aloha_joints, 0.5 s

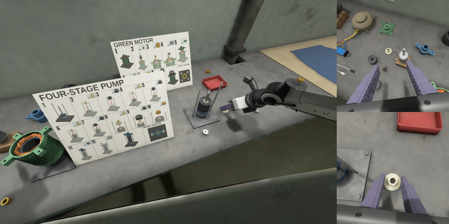R joints 50 77 -72 108 -122 46 33, 507 -384 28, 51 7 -86, 14 -99 0, 38. L joints 85 107 -57 113 -103 91 44, 359 610 330, 44 37 -82, 65 -76 0, 63. Torso joints 388. Base. Camera 144 -12 529, 60 -10 -79, -16 -99 0
[1.484, 1.866, -0.989, 1.980, -1.790, 1.590, 0.773, 0.50, 0.880, 1.340, -1.251, 1.889, -2.129, 0.805, 0.578, 0.29, 0.388, 0.000, 0.000, 0.000]

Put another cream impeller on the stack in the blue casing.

[1.484, 1.867, -0.989, 1.980, -1.789, 1.590, 0.772, 0.50, 0.899, 1.354, -1.235, 1.914, -2.104, 0.837, 0.570, 0.00, 0.388, 0.000, 0.000, 0.000]
